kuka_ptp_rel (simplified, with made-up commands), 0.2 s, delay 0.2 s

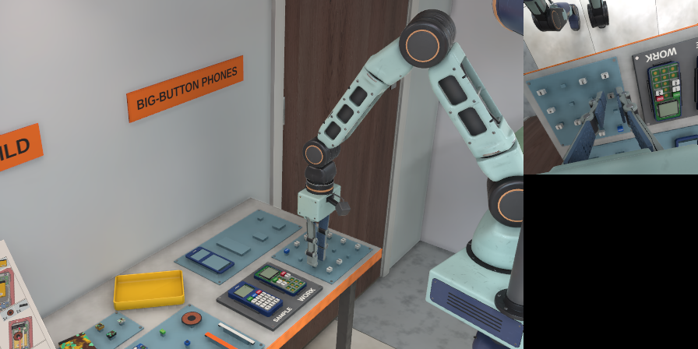R joints -33 29 -11 120 11 31 4, 410 165 39, 0 0 -100, -18 98 0, 22. Torso joints 352. Base. Camera -467 1121 898, 67 -59 -44, -66 -75 0

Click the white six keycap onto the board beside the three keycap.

PTP_REL {A1 0.11, A2 0.16, A3 0.07, A4 0.03, A5 0.06, A6 -0.19, A7 -0.10}
